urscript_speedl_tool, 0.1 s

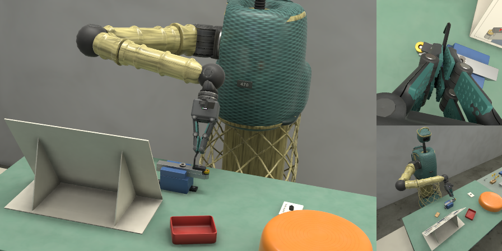R 68 768 1632, -14 81 -57, -98 -1 22, 4. Camera 902, 2 39 92, 100 -4 0

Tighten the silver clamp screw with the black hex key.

speedl(in_tool([0.016, 0.054, -0.009, 0.78, 0.06, -1.13]), a=5)
rq_move(255)
